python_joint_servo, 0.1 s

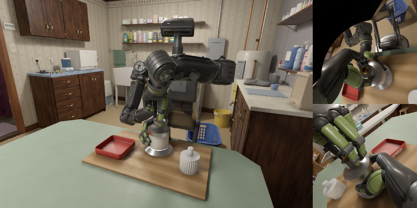R joints 32 4 -61 110 -30 -84 131, 509 75 52, 68 61 -41, 67 -74 0, 63, tips 16 9 124, 24 86 126, 7 88 125, -10 43 56, -22 42 51. L joints 98 10 -91 44 129 -110 -108, 509 73 128, 0 2 -100, 87 50 1, 42, tips 15 -18 125, 23 -75 126, 7 -75 126, -10 -40 66, -21 -39 60. Torso joints 315. Base. Camera 1017 256 355, -89 -34 -29, -36 93 2
right.servo_j([0.567, 0.063, -1.059, 1.918, -0.525, -1.474, 2.291])
right.gripper.move(0.063)
right.move_thumb(0.016, 0.009, 0.124)
right.move_index(0.024, 0.086, 0.126)
right.move_middle(0.007, 0.088, 0.125)
right.move_ring(-0.010, 0.043, 0.056)
right.move_little(-0.022, 0.042, 0.051)
left.servo_j([1.704, 0.180, -1.588, 0.776, 2.258, -1.922, -1.878])
left.gripper.move(0.042)
left.move_thumb(0.015, -0.018, 0.125)
left.move_index(0.023, -0.075, 0.126)
left.move_middle(0.007, -0.075, 0.126)
left.move_ring(-0.010, -0.040, 0.066)
left.move_little(-0.021, -0.039, 0.060)
torso.move(0.315)
base.move(0.000, 0.000, 0.000)

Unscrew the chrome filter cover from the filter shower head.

right.servo_j([0.567, 0.063, -1.059, 1.918, -0.524, -1.474, 2.292])
right.gripper.move(0.048)
right.move_thumb(0.021, 0.066, 0.103)
right.move_index(0.021, 0.052, 0.119)
right.move_middle(0.007, 0.057, 0.117)
right.move_ring(-0.011, 0.042, 0.056)
right.move_little(-0.021, 0.041, 0.051)
left.gripper.move(0.023)
left.move_thumb(0.015, -0.022, 0.125)
left.move_index(0.023, -0.068, 0.126)
left.move_middle(0.007, -0.069, 0.126)
